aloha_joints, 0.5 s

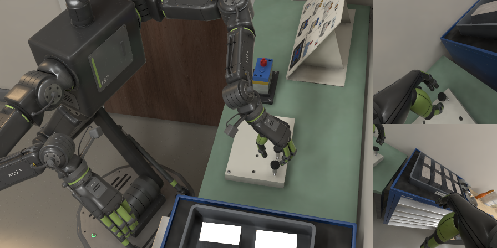R joints 13 83 10 125 76 -82 34, 401 -375 203, 0 0 -100, 100 0 0, 96, tips 15 -12 123, 21 106 124, 4 106 125, -13 107 122, -28 104 102. L joints 99 14 -106 79 64 -70 82, 610 37 110, 0 1 -100, -99 -17 -1, 37, tips 15 -21 124, 24 -73 125, 6 -73 125, -10 -40 66, -21 -39 59. Torso joints 418. Base. Camera 1031 -796 1302, -44 51 -74, 82 57 -10
[1.728, 0.252, -1.850, 1.375, 1.108, -1.220, 1.439, 0.39, 0.015, -0.021, 0.124, 0.024, -0.073, 0.125, 0.006, -0.073, 0.125, -0.010, -0.040, 0.066, -0.021, -0.039, 0.059, 0.223, 1.446, 0.170, 2.185, 1.329, -1.430, 0.595, 1.00, 0.015, -0.012, 0.123, 0.021, 0.106, 0.124, 0.004, 0.106, 0.125, -0.013, 0.107, 0.122, -0.028, 0.104, 0.102, 0.418, 0.000, 0.000, 0.000]

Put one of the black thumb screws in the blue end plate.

[1.703, 0.241, -1.875, 1.350, 1.101, -1.184, 1.447, 0.27, 0.015, -0.026, 0.124, 0.024, -0.070, 0.125, 0.006, -0.071, 0.125, -0.010, -0.040, 0.065, -0.021, -0.039, 0.059, 0.217, 1.441, 0.174, 2.186, 1.324, -1.432, 0.594, 1.00, 0.015, -0.012, 0.123, 0.021, 0.106, 0.124, 0.004, 0.106, 0.125, -0.013, 0.107, 0.122, -0.028, 0.104, 0.102, 0.419, 0.000, 0.000, 0.000]
